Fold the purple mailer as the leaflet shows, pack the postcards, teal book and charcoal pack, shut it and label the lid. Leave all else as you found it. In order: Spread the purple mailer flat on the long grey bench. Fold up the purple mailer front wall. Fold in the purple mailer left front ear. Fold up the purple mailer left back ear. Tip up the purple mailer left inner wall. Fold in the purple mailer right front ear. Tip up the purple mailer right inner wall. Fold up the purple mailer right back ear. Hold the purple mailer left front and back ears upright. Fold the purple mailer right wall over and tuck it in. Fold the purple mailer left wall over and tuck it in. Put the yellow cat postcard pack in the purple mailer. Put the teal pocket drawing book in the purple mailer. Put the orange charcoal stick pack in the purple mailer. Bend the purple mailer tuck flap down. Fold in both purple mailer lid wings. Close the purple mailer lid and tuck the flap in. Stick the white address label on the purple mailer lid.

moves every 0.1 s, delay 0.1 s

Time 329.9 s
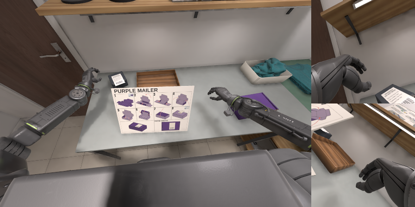C558 R583629347478587545463450578014t513526605i518552605m503553605r489553602l477555592e625572246 L411617377521562576528571435025t513478603i520440605m505440604r492466555l482467549e383588258 E494557

L528550516495490499500t501485496i499509498m500509498r500499498l500500499
L518532510t500499500i500501500m500501500r500500501l500499500
Lt501494499i500503500m500503500r500500499l500499499
Lt499511503i501495502m500495502r500500502l500500501
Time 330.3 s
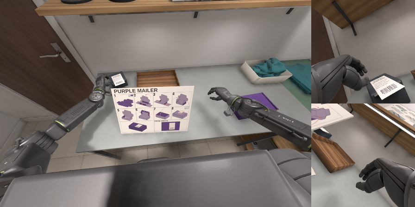C558 R583629347478587545463450578014t513526605i518552605m503553605r489553602l477555592e625572246 L419632382515565575535567435013t513471602i519445604m505446604r492466554l482467549e394598266 E494557

Lr500500501
hold
hold
hold
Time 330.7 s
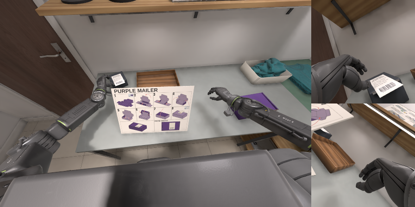C558 R583629347478586545463450578014t513526605i518552605m503553605r489553602l477555592e625572246 L419632382514565574535567435025t512480605i520442606m505442605r492466555l482467550e396599267 E494557

hold
L499499499
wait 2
L506507498501500500500t500502500i500498500m500498500
L513515496502500501500
L519523495503500501500
L521526495503500501500
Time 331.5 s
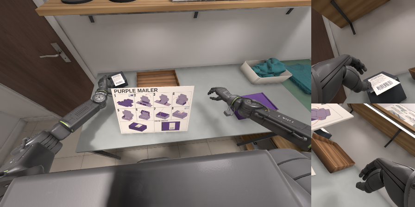C558 R583629347478586545463450578014t513526605i518552605m503553605r489553602l477555592e625572246 L421635382514564575535568435029t512481605i520440606m505440605r492466555l482467550e397600267 E494557

L519528499503500501500
L516528504503500501500
L510521509
L505512512
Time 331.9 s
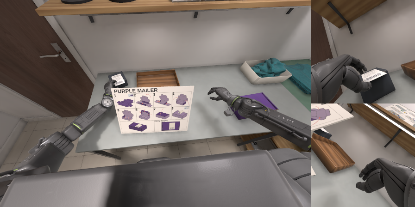C558 R583629347478586545463450578014t513526605i518552605m503553605r489553602l477555592e625572246 L427644382513562577534570438029t512482605i520440606m505440605r492466555l482467550e404605268 E494557

L501505513
L499502513
L499501509
hold
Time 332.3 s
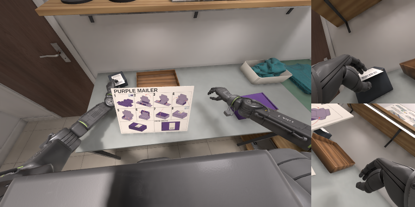C558 R583629347478586545463450578014t513526605i518552605m503553605r489553602l477555592e625572246 L428646386513562578534571438029t512482605i520440606m505440605r492466555l482467550e409606272 E494557

hold
L499499500t500496500i500504500m500503500
Lt500494500i500507500m500505500
Lm500505500
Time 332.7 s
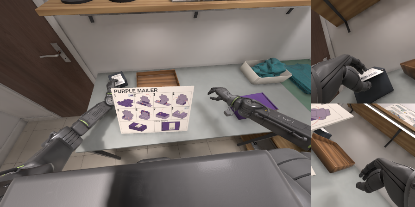C558 R583629347478586545463450578014t513526605i518552605m503553605r489553602l477555592e625572246 L428646387513562578534571438026t512480605i520442606m505441605r492466555l482467550e410606273 E494557

Lt500495500i500507500m500505500
Lt500496500i500507500m500505500
Lt500495500i500507500m500505500
Lt500495500i500507500m500505500
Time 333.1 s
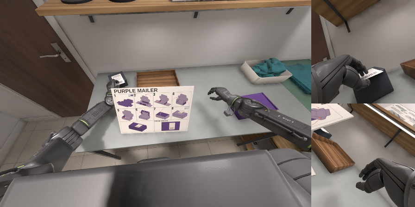C558 R583629347478586545463450578014t513526605i518552605m503553605r489553602l477555592e625572246 L428646387513562578534571438012t512474605i520450606m505448605r492466555l482467550e410606273 E494557

Lt500495500i500507499m500505500
Lt500495500m500505500
Lt500494499m500501499
Lt501495498i499502499m500503498
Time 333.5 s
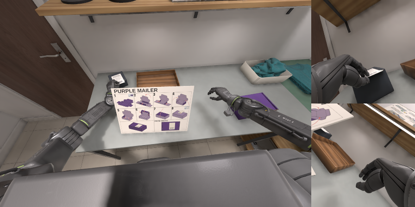C558 R583629347478586545463450578014t513526605i518552605m503553605r489553602l477555592e625572246 L428646387513562578534571438003t512470605i520458605m505451606r492466555l482467550e410606273 E494557

Lt501494498i499503499m500504498r500500498l500500498
Lm500505498
Lr500500497l501500498
Ll501500498
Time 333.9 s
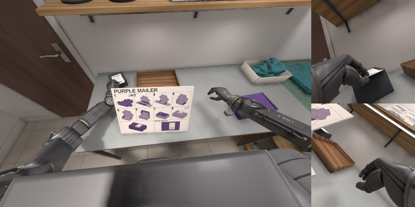C558 R583629347478586545463450578014t513526605i518552605m503553605r489553602l477555592e625572246 L428646387513562578534571438001t513469604i520458605m506451606r492466554l482467548e410606273 E494557

Lr500500498
hold
Lr500499498l500499498
hold
L499498499
L499491500501500501500
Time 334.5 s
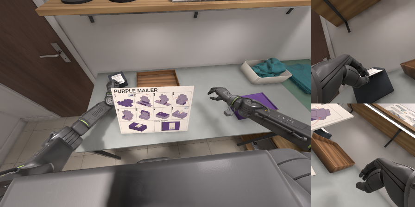C558 R583629347478586545463450578014t513526605i518552605m503553605r489553602l477555592e625572246 L428646387513562578534571438001t513469605i520458605m506451606r492466550l482466545e410606273 E494557

L499481500504500502500
L499471498507500504500m500502499r500499499
L499463496511500506500i499504499m500502500
L499459493513500507500t500498499m500501500e486494494
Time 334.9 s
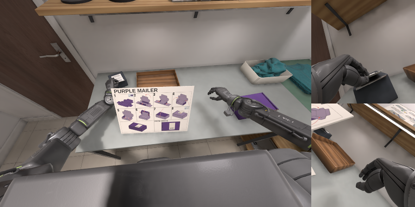C558 R583629347478587545463450578014t513526605i518552605m503553605r489553602l477555592e625572246 L428640387511559580532574441000t513466604i520458605m505455604r492465550l482466545e409606272 E494557

L499457493514500507500r500500501l500500501e486493495
L499457493514500507500e487493496
L499459494514500507500t500497499i500501499e489494496
L499470495510500505500t501496499
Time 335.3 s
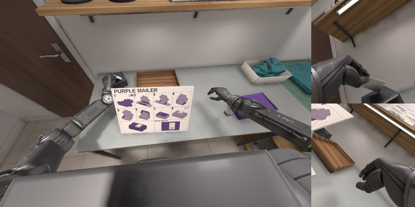C558 R583629347478586545463450578014t513526605i518552605m503553605r489553602l477555592e625572246 L427627386507547588526584453000t512467604i520460605m505455604r492465550l482466546e404604270 E494557

Lt501495499i499502500m500501500
Lt501496499i499500500r500500499
hold
L500499499501500500500t501498499i500502499
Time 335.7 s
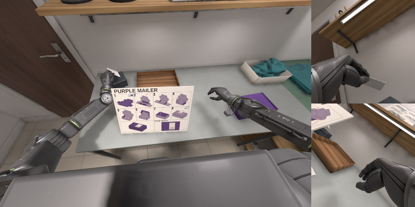C558 R583629347478586545463450578014t513526605i518552605m503553605r489553602l477555592e625572246 L427621385505542591523588458000t512466604i519459605m506455605r492465550l482466546e402603269 E494557

L500499499t501498500i500503499r500500501
hold
L497497498
L486485494502500501500
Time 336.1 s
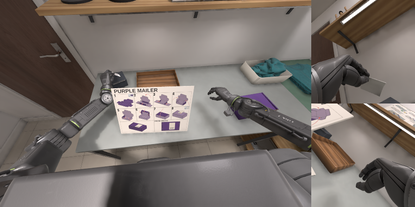C558 R583629347478586545463450578014t513526605i518552605m503553605r489553602l477555592e625572246 L427621385505541591523588459000t512467604i520460605m506455605r492465551l482466546e402603269 E494557

L473472490503500502500
L463461485504502502500
L458456482505504502500
L456455478505509502500
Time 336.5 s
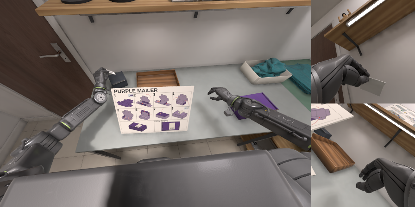C558 R583629347478586545463450578014t513526605i518552605m503553605r489553602l477555592e625572246 L419613382505539592521590461000t512467604i520460605m506455605r492465551l482466546e397600266 E494557

L456456475505514502500
L459456472504517502500
L463456470504516502500t501497499m499502499
L475454466504512502500r500500499e469455472
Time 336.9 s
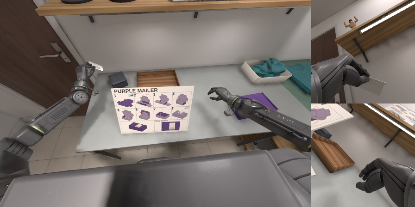C558 R583629347478586545463450578014t513526605i518552605m503553605r489553602l477555592e625572246 L406599375517534592514592464000t512467604i520460605m505455605r492465551l482466546e384589258 E494557

L488452463504507501500t501495498i499503499m500504498
L498450460504503501500m500503499l500500499
L503451461504501501500
L504464471t501495499
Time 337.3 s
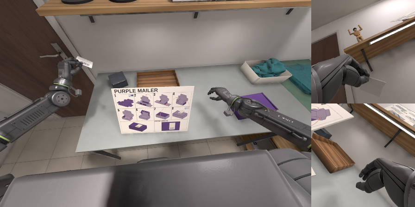C558 R583629347478586545463450578014t513526605i518552605m503553605r489553602l477555592e625572246 L402584364524531592509594466000t512467604i520460605m505457604r492465550l482466545e375576248 E494557

L503479483
hold
hold
hold
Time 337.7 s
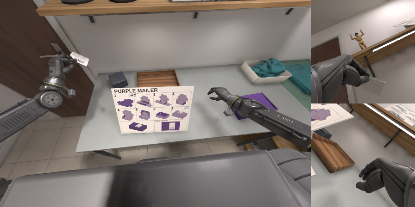C558 R583629348478586545463450578014t513526605i518552605m503553605r489553602l477555592e625572247 L403577359524529593509594468000t512467604i520460605m505457604r492465550l482466545e372569242 E494557

L501499498501500500500
hold
hold
L500500499
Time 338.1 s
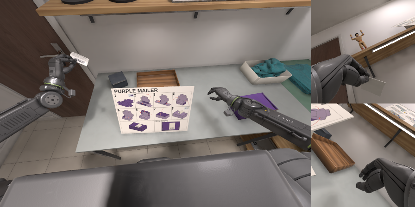C558 R583629347478586545463450578014t513526605i518552605m503553605r489553602l477555592e625572247 L403577358524529593509595469000t512467604i520460605m505457605r492465550l482466545e372569242 E494557

B500497500
B499492501
B498486501
B497480501
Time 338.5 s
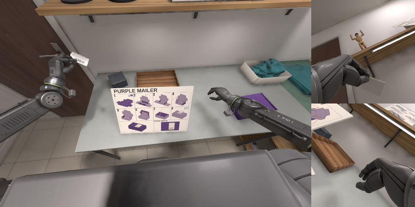C558 R583629347478587545463450578014t513526605i518552605m503553605r489553602l477555592e625572246 L403577358524528593509595469000t512467604i520460605m505457605r492465550l482466545e372569242 E494557

B496474501
B496469502
B495464503
B495459503
